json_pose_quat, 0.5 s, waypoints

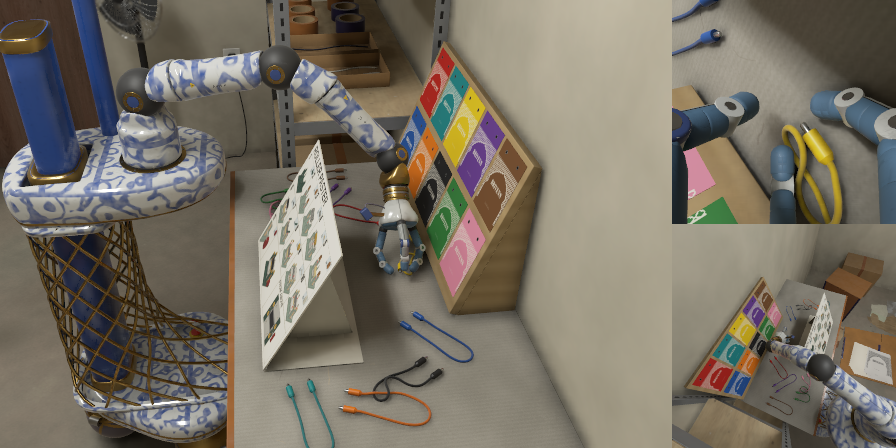R 616 -342 24, -2 -72 -69, 2 69 -72, 40, tips 0 -28 146, 25 14 146, -25 13 145. Base. Camera 328 -1496 963, 10 81 -57, 99 -12 -1
{"arm": {"position": [0.616, -0.342, 0.024], "rotation": [0.006, -0.016, -0.919, 0.393], "gripper": 0.040, "thumb": [0.000, -0.028, 0.146], "index": [0.025, 0.014, 0.146], "middle": [-0.025, 0.013, 0.145]}, "base": [0.000, 0.000, 0.000]}

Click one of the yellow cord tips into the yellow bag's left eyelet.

{"arm": {"position": [0.616, -0.339, 0.038], "rotation": [0.009, -0.014, -0.925, 0.380], "gripper": 0.046, "index": [0.024, 0.014, 0.146], "middle": [-0.032, 0.022, 0.148]}}
